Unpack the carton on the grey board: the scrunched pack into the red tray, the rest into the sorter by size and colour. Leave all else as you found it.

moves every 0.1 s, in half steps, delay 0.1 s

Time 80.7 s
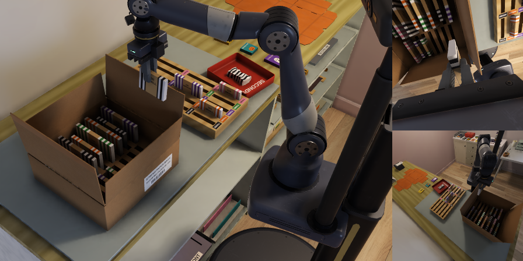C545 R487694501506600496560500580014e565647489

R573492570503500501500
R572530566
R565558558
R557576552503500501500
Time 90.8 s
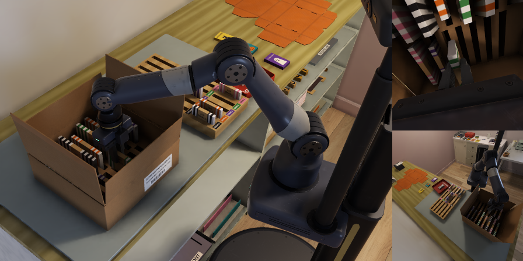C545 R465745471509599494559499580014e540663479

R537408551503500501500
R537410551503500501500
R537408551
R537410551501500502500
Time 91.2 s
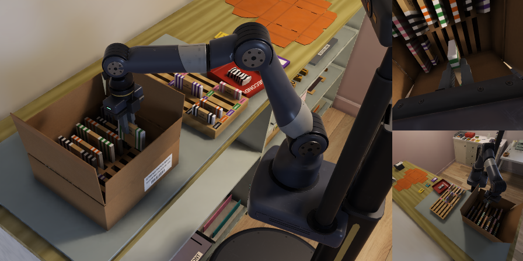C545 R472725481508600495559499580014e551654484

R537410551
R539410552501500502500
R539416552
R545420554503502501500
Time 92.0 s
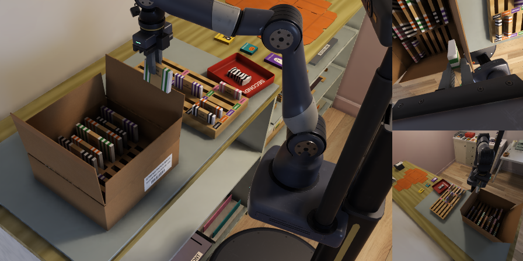C545 R491691505506600496560500580014e569645490

R574528571503498501500
R570542571
R566548568503500501500
R562556567
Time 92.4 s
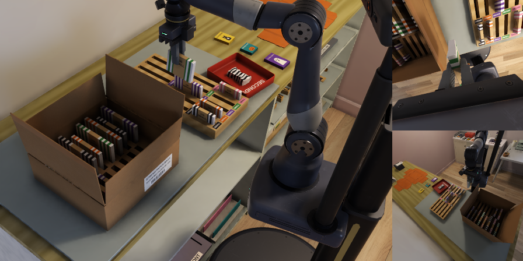C545 R507696521505600497559500580014e582642492

R562560567503500503500
R561558563
R561558563
R561558565503500501500
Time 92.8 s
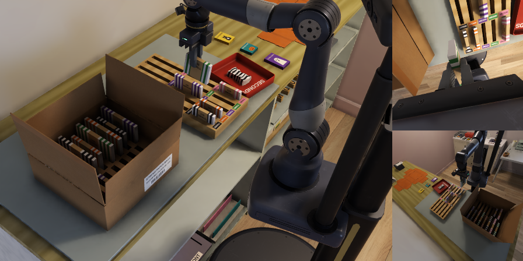C545 R520709536503600498560500580014e588640492

R561558563503500503500
R561558563
R559558564503500501500
R558562562503500501500
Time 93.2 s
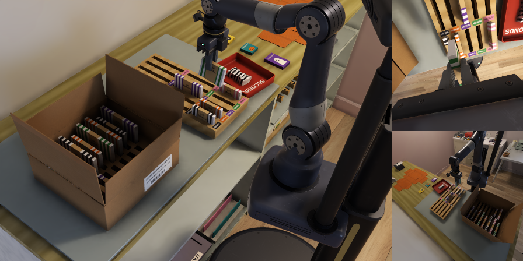C545 R533722550501600499560500580014e590640494

R555566559503500503500
R542580547
R525586529
R514576514
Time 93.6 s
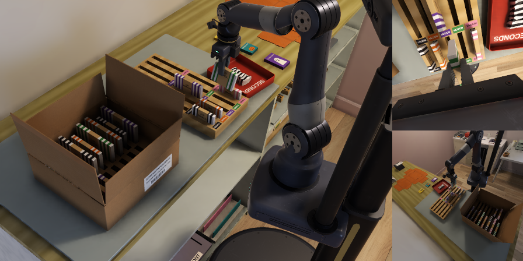C545 R545738563499600500560500580014e588642501

R506556506
R503530501
R500508500
hold
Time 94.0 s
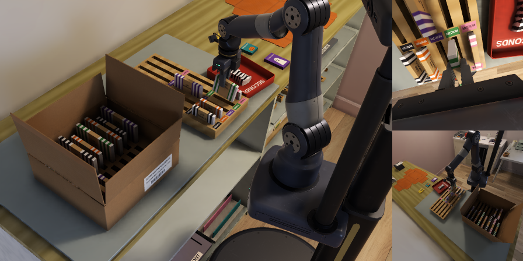C545 R546751565500600500560500580014e585644507

hold
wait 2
R499500498
hold
R499500498
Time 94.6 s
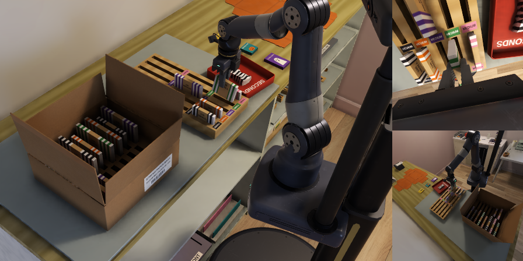C545 R546751565500600501560500580014e585644507

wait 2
R503508503502500499500
R506516504505502496500
R505520502
R502518499
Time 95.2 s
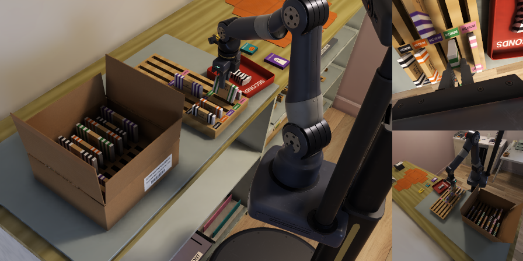C545 R546753565501600502560498580014e584644508

R505514496
R507512495499500498500
R504516499493500492500
R497522503488500485500
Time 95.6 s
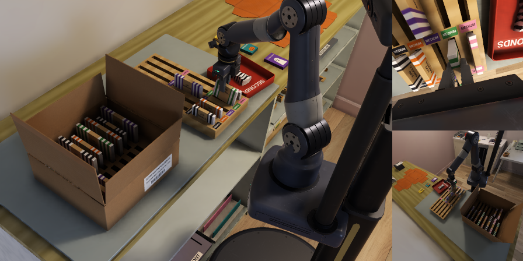C545 R547756565502600503560497580014e583645509

R497530503488500485500
R498534501492500490500
R500530500
R500522500
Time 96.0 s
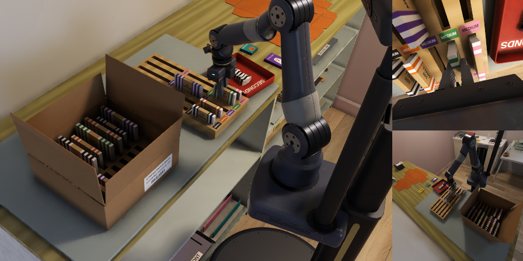C545 R546762566511599495560497580014e577649517

R500512500
hold
hold
R500500500500500500511
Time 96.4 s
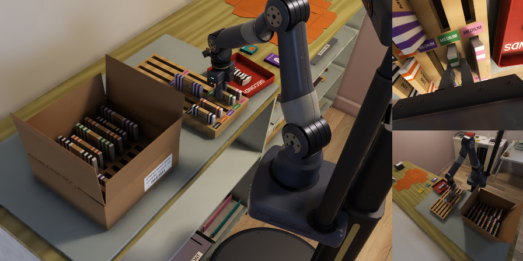C545 R546765566512599495560497580014e576650518

hold
hold
hold
R502486499
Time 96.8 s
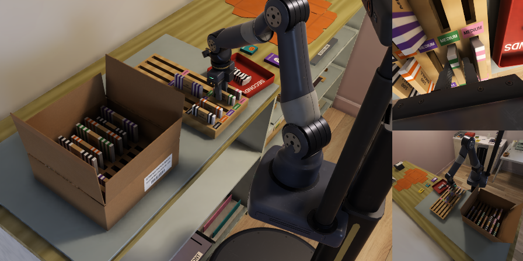C545 R546765566512599495560497580025e576650519

R502462499
R495436493
R485416482
R470414464
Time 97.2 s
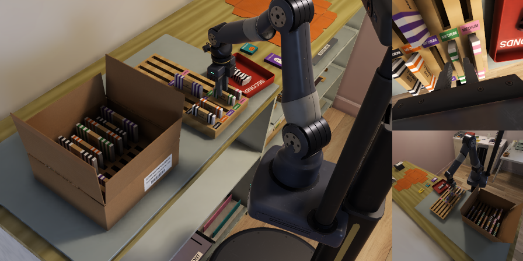C545 R546758565511599495560497580025e578648514

R454422446
R444432437
R443438435
R445436435
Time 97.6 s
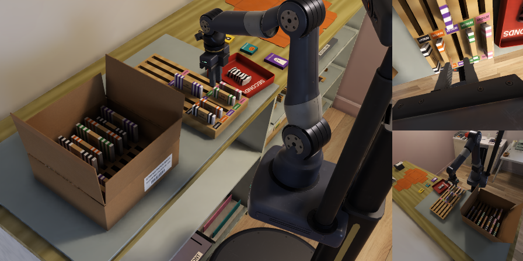C545 R536741555512599496560497580025e582644504

R443434435
R444438437
R444438437498500501500
R446436436
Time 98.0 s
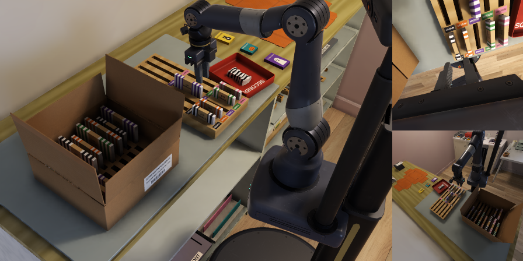C545 R524726540512599496560496580025e582642497

R443436435
R443436435
R443438435
R443446433
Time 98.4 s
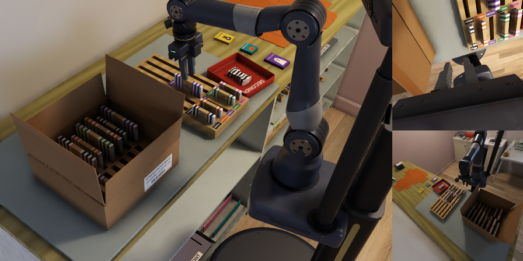C545 R511712526512599495560497580025e580642493

R437452429499500503500
R434468428
R434486426498500501500
R433510424
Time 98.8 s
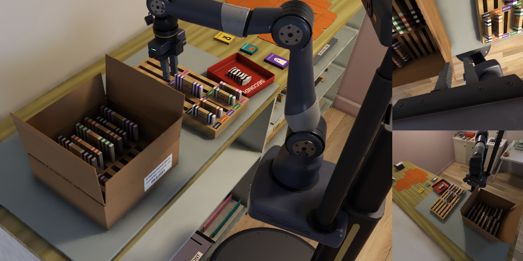C545 R498702511511599495560497580025e573644491

R436534427
R442552431
R448562436
R451570439497500503500
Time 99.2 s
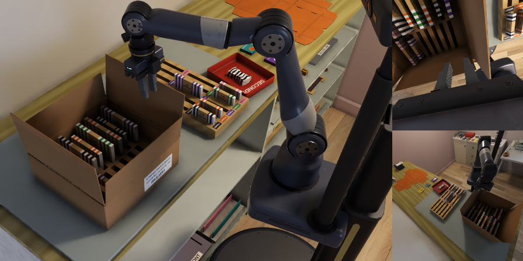C545 R484708494512599495560497580025e561649488

R453574440
R456572441
R456572441
R453574440
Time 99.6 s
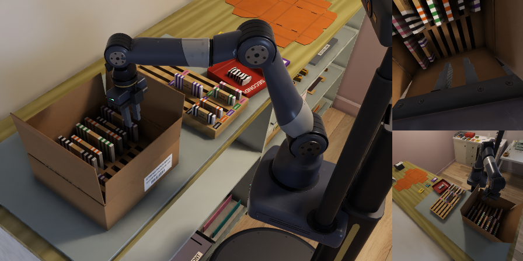C545 R473724481511599494560498580025e550655484

R454574442
R457574443
R457576443
R464566451
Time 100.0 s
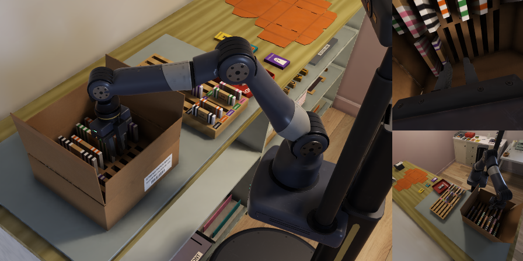C545 R462741468511599494560498580025e538665478

R475552464
R486532479
R495510493
hold
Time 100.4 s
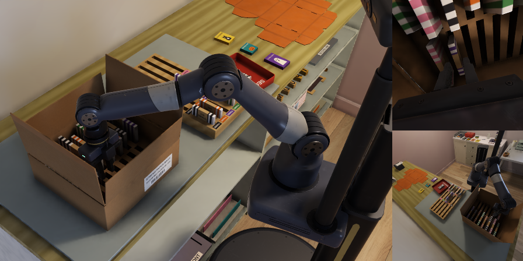C545 R456753459511599494560499580025e531673474

hold
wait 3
R505498502
hold
hold
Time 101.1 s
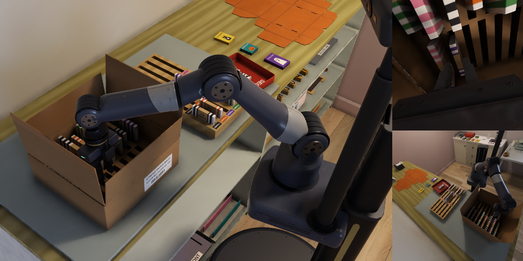C545 R456753459510599494560499580025e531673474

hold
R503522501
R505548502
R505558502
R505550502500500500485
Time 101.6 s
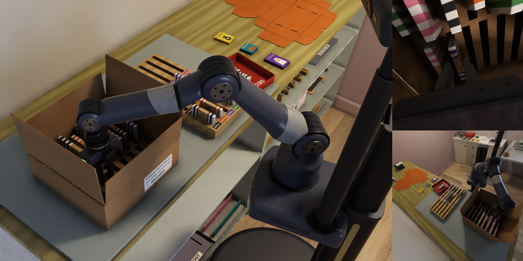C545 R456758459510599494560499580025e530675474

R503530501
R501510497
hold
hold
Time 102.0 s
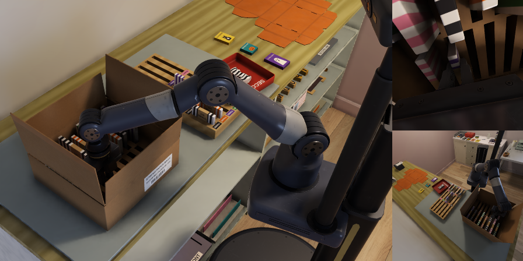C545 R456766459510599494560499580014e528677473

R503498501498500501496
R503498501499500503505
hold
hold
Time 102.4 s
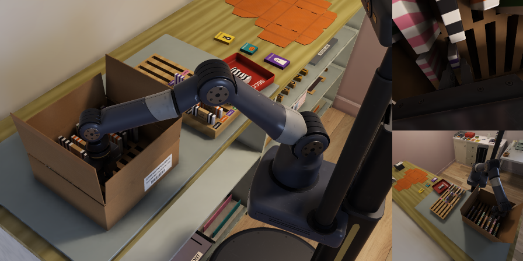C545 R456766459510599493560500580014e528677473

R503472501
R503442503
R512416515
R523404530
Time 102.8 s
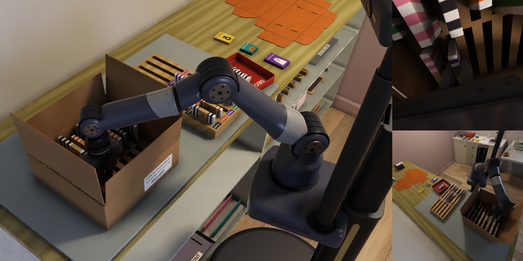C545 R456760459509599493560500580014e530674474

R535402545502500499500
R541408556503500501500
R544410559
R543412557
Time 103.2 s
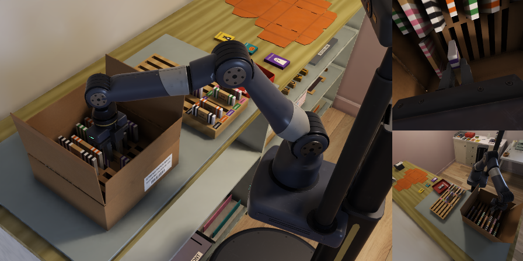C545 R462740468509599494560500580014e539663478

R543412557502500499500
R544414559503500501500
R545410561
R544410559501500502500
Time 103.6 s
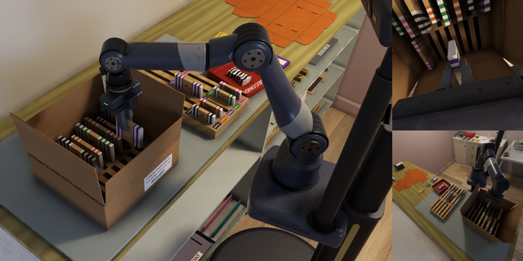C545 R471721480508600495560499580014e551654483

R541414557
R544416559503500501500
R550422563
R557428567
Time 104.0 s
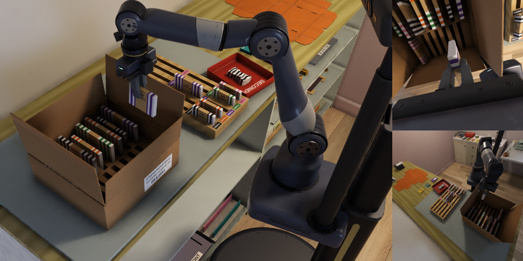C545 R480702493506600496560500580014e560649487

R566446572
R573472574
R578502576503500501500
R574530571
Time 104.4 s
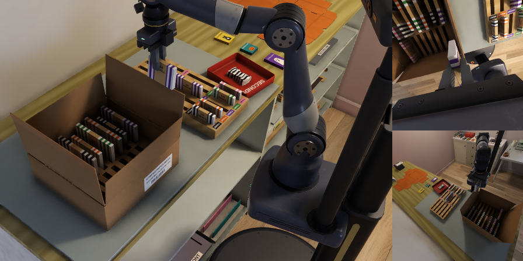C545 R494690509506600496560500580014e571645491

R571550568503500501500
R566560568
R563566565503500501500
R562572563503500503500
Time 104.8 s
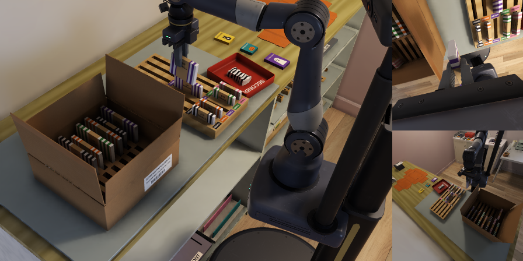C545 R509700524505600497560500580014e583641492

R559570560
R557570560503500503500
R558572562
R559572560503500501500
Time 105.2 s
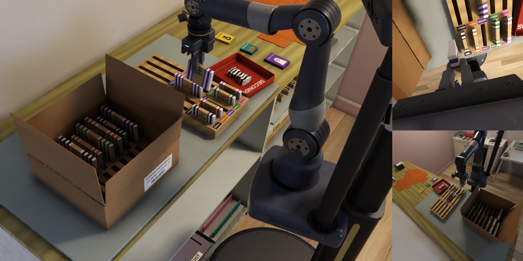C545 R522716537502600498560500580014e589640492

R559572560503500501500
R557574560503500503500
R548580551
R539588539
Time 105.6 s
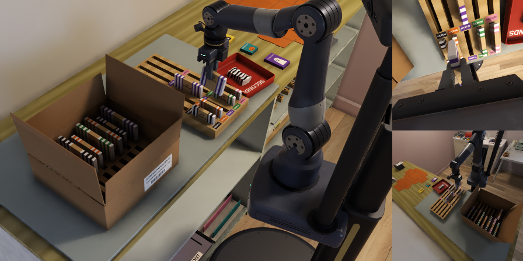C545 R534733551500600500560500580014e589641496

R523580524
R510560511
R503530503
hold
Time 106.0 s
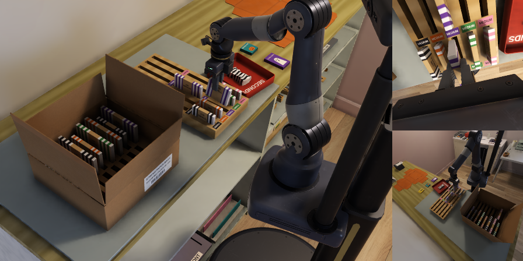C545 R540749557500600500560500580014e584643503

R500498500501500502500
hold
hold
hold
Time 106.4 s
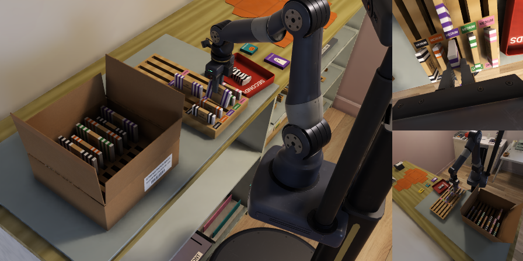C545 R540751557500600501560500580014e584643504

hold
hold
R499500498
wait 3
R503508501503500497500
R504516501505500496500
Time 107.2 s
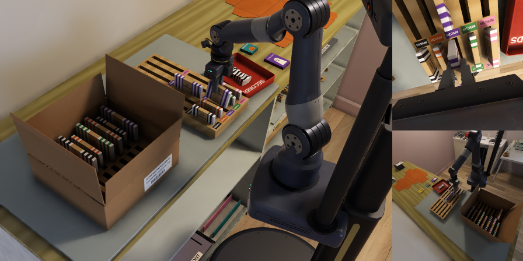C545 R540751557500600501560499580014e584643504

R504518501
R504518501
R506516498
R507514495499500496500
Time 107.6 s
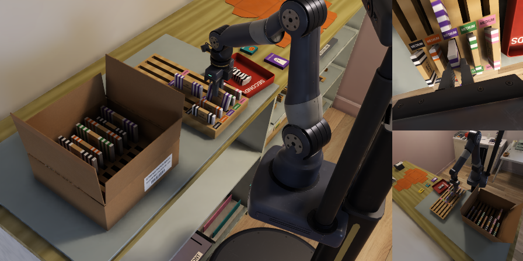C545 R540755557501600503560497580014e582644505

R504516499495500491500
R499520503488500485500
R497528503488500485500
R498534501492500490500
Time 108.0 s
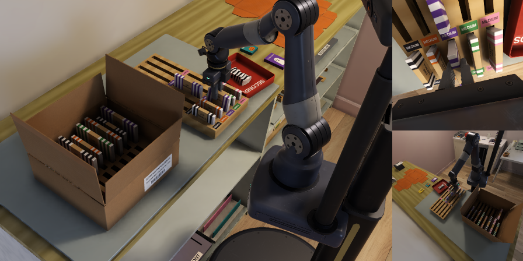C545 R540759557509600498560497580014e579646509

R500530500
R500524500
R500512500
hold
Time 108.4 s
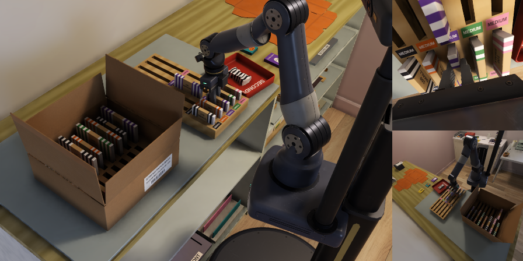C545 R540765557512599495560497580014e574649514

hold
R502500499500500500511
hold
hold
hold
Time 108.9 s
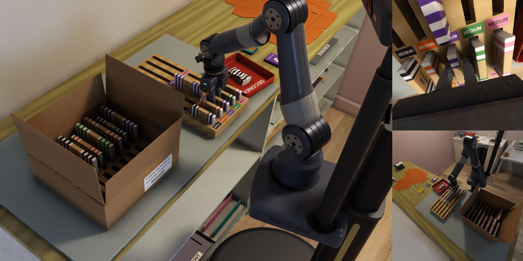C545 R540765557512599495560497580025e573649514

R500494500
R500474500
R499450498
R492426488
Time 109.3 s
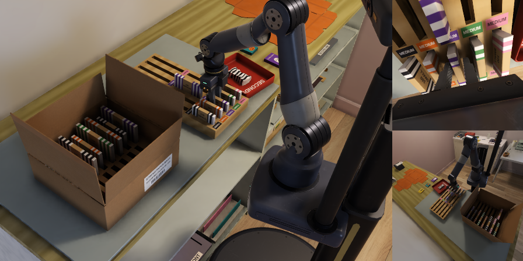C545 R540763557512599495560497580025e574648513

R481412477500500500508
R464414460498500501500
R454426446
R448430442498500501500
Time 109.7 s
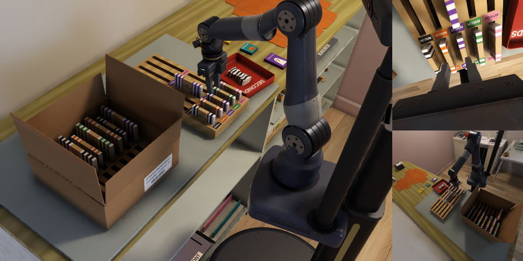C545 R535746552511599495560497580033e580644504

R448430442
R448430442
R447430440498500501500
R447430440497500503500
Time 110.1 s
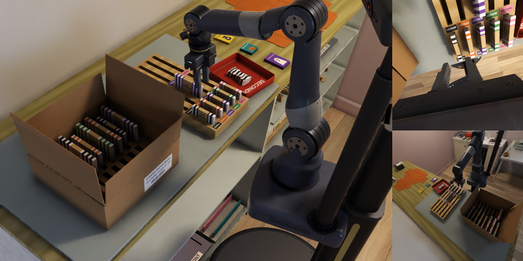C545 R524730539511599495559497580033e582642497

R447430440
R448432442
R448434442498500501500
R444436437496500501500
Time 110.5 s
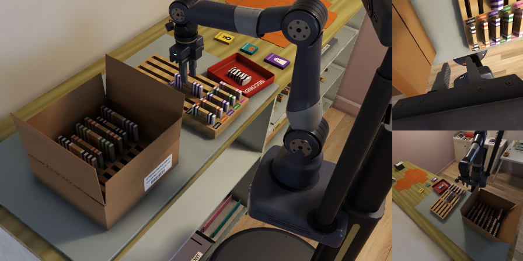C545 R512715526510599494559499580033e581642494

R441442434
R436456432496500501500
R432472428
R434498426497500503500
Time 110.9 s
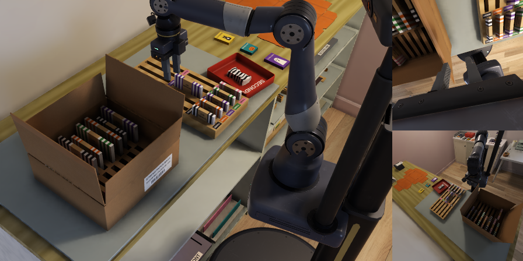C545 R499703512509599492559501580033e574644492

R435522425
R441540428
R443552429497500503500
R447560434
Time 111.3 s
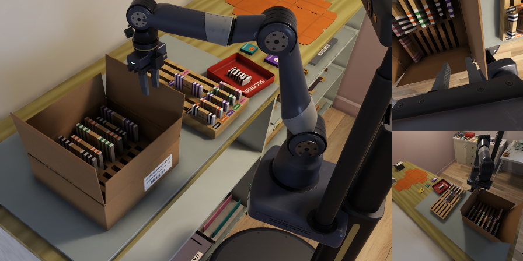C545 R484706495508599491559502580033e563648489

R450564437
R450566437
R451566434
R452566436
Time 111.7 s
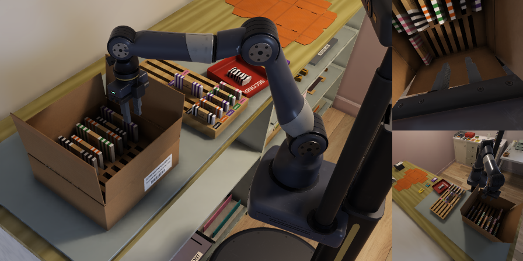C545 R473720481508599490559503580033e552653485

R453566438497502503500
R453564438
R452566436
R453566440
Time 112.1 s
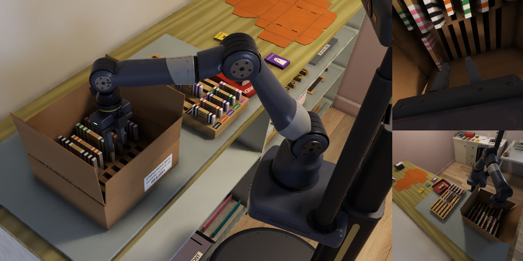C545 R462735466507599489560505580033e541662479

R460566446
R468556458
R480540473
R493520486
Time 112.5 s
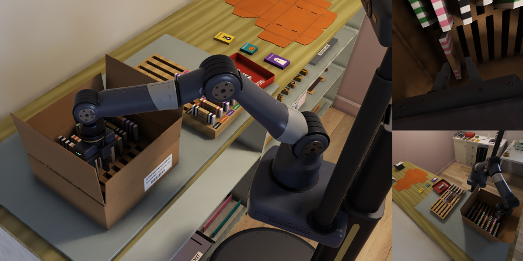C545 R452749454507599489560505580033e530674473

hold
hold
hold
hold
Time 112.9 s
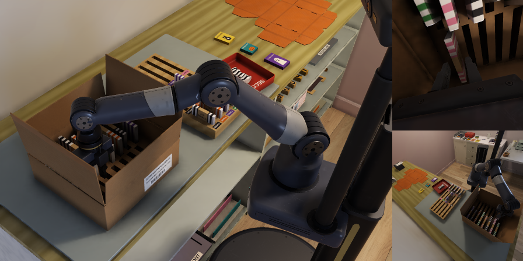C545 R451752452506599489560505580033e529676472

hold
R503496503
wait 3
R503524501498498501500
R502548499
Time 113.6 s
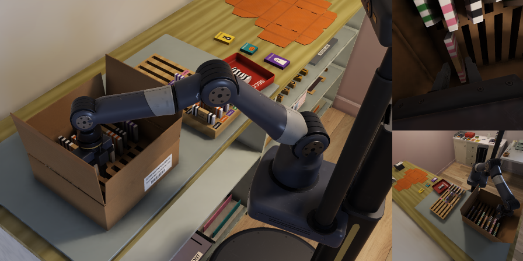C545 R451752452506599489560505580033e529676472

R501558497
R503550497
R504528499
hold
